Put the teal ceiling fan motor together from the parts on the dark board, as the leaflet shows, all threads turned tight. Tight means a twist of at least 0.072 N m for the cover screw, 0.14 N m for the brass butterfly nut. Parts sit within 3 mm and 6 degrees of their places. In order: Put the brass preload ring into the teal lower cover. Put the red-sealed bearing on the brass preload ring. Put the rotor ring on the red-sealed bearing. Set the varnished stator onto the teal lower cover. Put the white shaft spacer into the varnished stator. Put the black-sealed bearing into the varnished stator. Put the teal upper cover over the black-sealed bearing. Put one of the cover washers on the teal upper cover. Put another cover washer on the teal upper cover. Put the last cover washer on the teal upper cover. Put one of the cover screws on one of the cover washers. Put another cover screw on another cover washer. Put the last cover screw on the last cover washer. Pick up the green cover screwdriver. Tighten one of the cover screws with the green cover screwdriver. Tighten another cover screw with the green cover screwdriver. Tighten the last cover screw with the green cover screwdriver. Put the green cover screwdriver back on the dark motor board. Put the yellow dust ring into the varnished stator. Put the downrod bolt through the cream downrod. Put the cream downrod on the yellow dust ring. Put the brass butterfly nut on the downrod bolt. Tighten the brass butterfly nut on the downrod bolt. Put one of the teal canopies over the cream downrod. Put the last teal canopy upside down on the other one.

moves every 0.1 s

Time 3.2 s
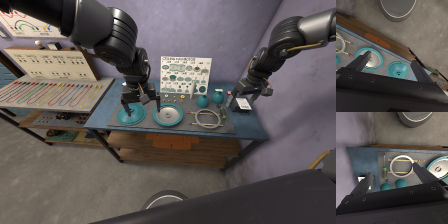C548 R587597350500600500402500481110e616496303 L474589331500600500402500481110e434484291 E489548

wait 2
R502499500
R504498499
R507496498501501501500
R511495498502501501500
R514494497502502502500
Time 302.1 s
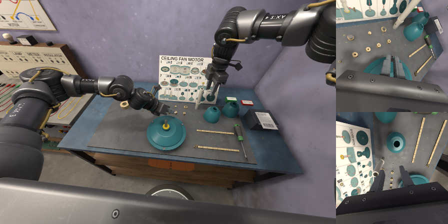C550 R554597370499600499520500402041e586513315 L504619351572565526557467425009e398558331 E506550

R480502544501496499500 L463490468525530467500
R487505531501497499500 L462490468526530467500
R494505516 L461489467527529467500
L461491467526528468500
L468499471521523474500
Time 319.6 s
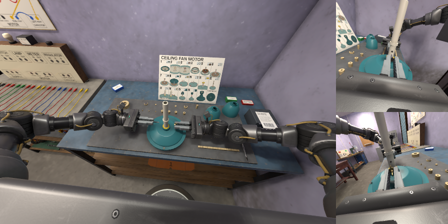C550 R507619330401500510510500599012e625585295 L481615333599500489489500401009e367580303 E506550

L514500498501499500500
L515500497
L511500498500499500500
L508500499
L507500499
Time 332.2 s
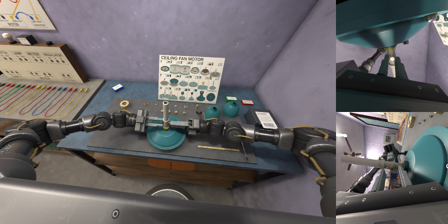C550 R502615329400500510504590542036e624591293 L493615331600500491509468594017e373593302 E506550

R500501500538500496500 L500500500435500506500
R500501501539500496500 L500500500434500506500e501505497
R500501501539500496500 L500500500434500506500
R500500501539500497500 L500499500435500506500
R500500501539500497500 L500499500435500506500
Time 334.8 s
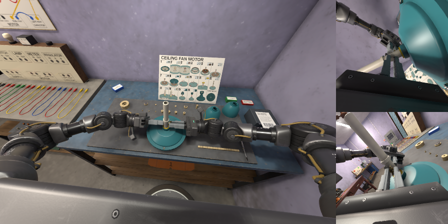C550 R501616330400500510509547588012e622588296 L494615331600500490507567574009e374597300 E506550

R499499498461500504500 L501500500565500494500e499492506
R499499498461500504500 L501500500566500494500
R499498498461499504500 L501500500566499494500
R499498498461499504500 L500500501566499494500
R499498498461500505500 L500500501566500494500e500492506
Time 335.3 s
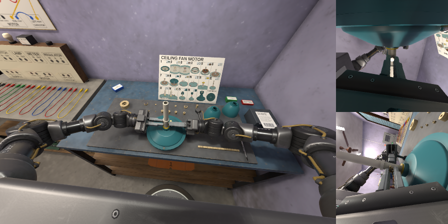C550 R501616330400501510505591541012e623590294 L494615331600500490509465593009e373594302 E506550

R499498498460500505500e500505497 L500500501566500494500
R499498498461500505500 L501500501565499493500
R499498499461499504500 L500500501565499493500
R499497499461499504500 L500500501566499494500e500492505
R499498499461499504500 L500500501565499494500
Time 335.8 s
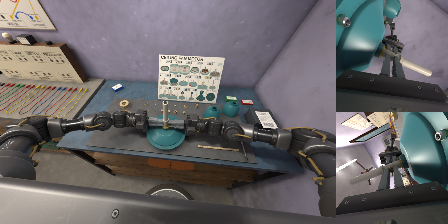C550 R501615330401500510499599483012e623593293 L494615331599500490502403524009e373590304 E506550

R499498499461500504500 L500500501566499494500
R499498499461500504500 L500500501566500494500
R499498500461499504500e500503498 L500499501566499494500e501491506
R500498500461499504500 L501500501565499494500
R500498500461499504500 L501500501565499494500
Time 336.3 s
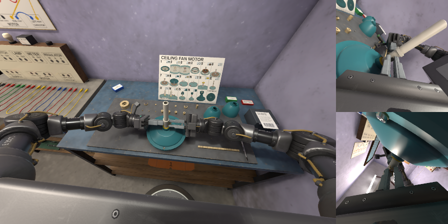C550 R501614330400500510493563422012e623595291 L494615331600500490492443418009e373587306 E506550

R500498500461500504500 L501500500565500494500
R499498500462500504500e499504498 L500499500565500494500
R499499500462500504500 L500500500565500494500
R499499500463500504500 L500499500562500495500e502491506
R499499500475500503500 L500499500541500497500
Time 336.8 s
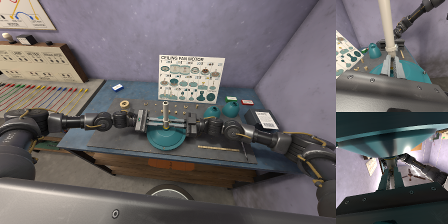C550 R501614330401500510490505401012e623598289 L494615331600500490491543410009e374584309 E506550

L500500500519500498500
hold
hold
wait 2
R500499499500499500524 L501499500500499500510
L501499500500499500508
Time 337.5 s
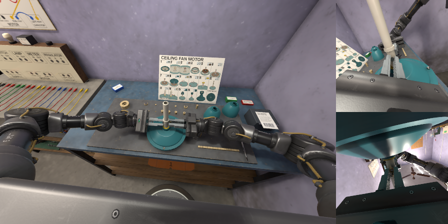C550 R500614330401500510490500401012e622598289 L494615331600500490492551414009e374583309 E506550

hold
hold
L500500499
hold
R502500500 L499501500
R505500500 L498500500
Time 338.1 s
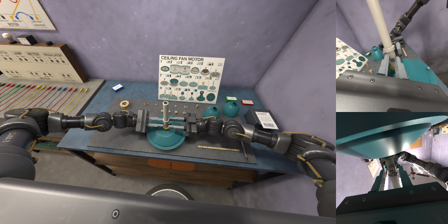C550 R500614330400500509491500400036e622598289 L494615331600500491492551414017e374583309 E506550

R506500499508500500500 L497500500487500502500
R503500499522500498500 L498500500464501504500
R501500499533500497500 L499500500444500505500e499504497
R500500499538501496500 L500500500436500506500
R500501498538500496500e501494504 L500500500435500506500
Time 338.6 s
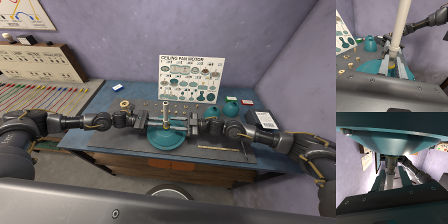C550 R502614330400500509491536407036e624596289 L493615331600500491491491401017e373584308 E506550

R500500498539500497500 L500500500435500506500
R500501499539500497500 L500500500435500506500
R500502499539500496500 L500500500435500506500
R500501499539500496500e500493505 L500500500434500506500e500506496
R500501499539500496500 L500500500435500506500
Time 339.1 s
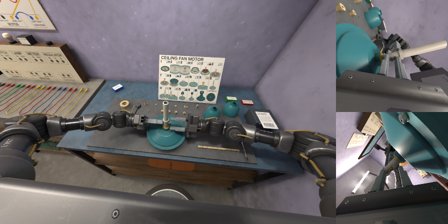C550 R502614329400500509495586449036e624594291 L493615331600500490496407463017e373588305 E506550

R500501500538500497500 L500500500436500506500
R500502500538500497500 L501500500436500506500
R500501500539500496500 L500500499434500506500e500505496
R500501499539500496500 L500499499435500506500
R500500500539500496500 L500500500435500506500
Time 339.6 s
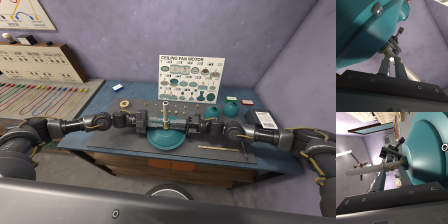C550 R502615329400500509501599511036e624592292 L493615331600500490506423564017e373591303 E506550

R500501500539500497500e499495505 L500500500435500507500
R500502500539500497500 L500500500435500506500
R500501501539500497500 L500499500435500506500
R500501501539500496500 L500500500435500506500e501505497
R500501501539500496500 L500500500435500506500
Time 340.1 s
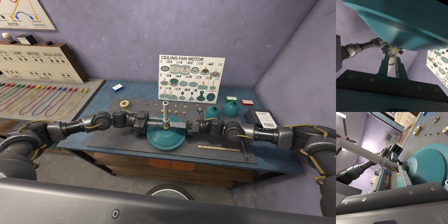C550 R502616329400500509506572569036e623589294 L494615331600500491509521597017e373595301 E506550

R500501501539500496500 L500500500434500506500
R500501501538500497500e498494505 L500500500435500506500
R500500501538500497500 L500499500435500506500
R500500501539500497500 L500500499435500506500
R498500501531500497500 L501500499448500504500e502505498
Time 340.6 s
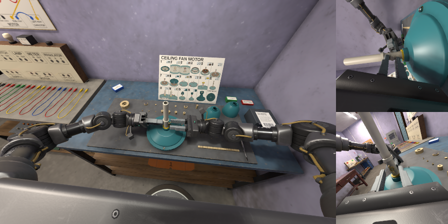C550 R502616330400500509509515598036e622587296 L493615331600500491502597525017e374599298 E506550

R496500501517501498500 L502500499471500502500
R495500501 L503499500
R497500500501500500500
hold
L500500500
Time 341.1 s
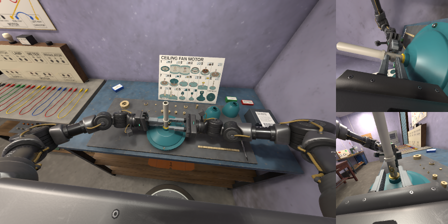C550 R500616330400500510510499600036e621587298 L494615331600500491500600500017e374599298 E506550

hold
hold
hold
R500500500500500500464 L500500500500500500482
hold
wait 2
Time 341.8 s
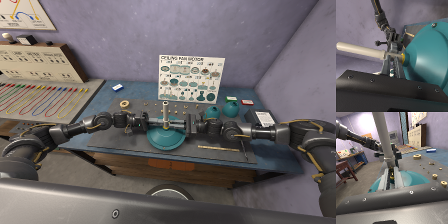C550 R500616330400500510510499600012e621587298 L494615331600500491500600500010e374599298 E506550

hold
hold
R499500499490500501500 L500500500513500499500
R499500498472500503500 L500500500536500497500
R499499498457500504500e501505497 L500500500556500495500
R499499498451500504500 L500500500564500494500
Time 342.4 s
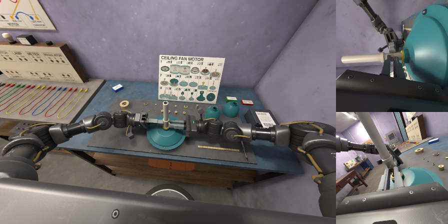C550 R500616330401500510509530595012e622588296 L494615331600500490504592539009e374598299 E506550

R499499498450499504500 L500500500565500494500
R499499498450500505500 L501500500565499494500e499491505
R499498498451500505500 L501500500565499494500
R499498498450500505500 L501500500565499494500
R499498498450500505500e501504497 L501500500565499495500
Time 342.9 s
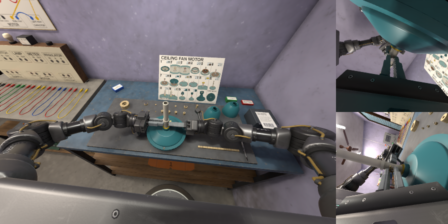C550 R500616330400500510504591542012e622592294 L494615331600499490510508599009e373595301 E506550

R499498499450500505500 L500500500566499495500
R499498499450499505500 L500500500566500495500
R499498499450499505500 L500500500566500494500e500491506
R499498499450499504500 L501500500565500494500
R499498500450499504500 L501500500565500494500
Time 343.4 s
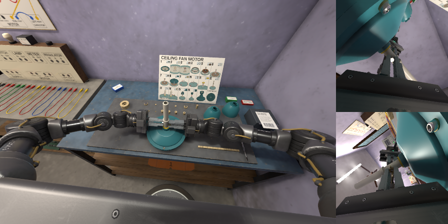C550 R500615329400500510496592461012e622594292 L494615331600500490505415553009e373591304 E506550

R499499500450500505500 L500500500565500494500
R499499500450500505500e499506497 L500500500566500494500e500492506
R500499500450500505500 L500500500565500494500
R500499501450499504500 L501500500565500494500
R500499501450499504500 L500500500565499494500
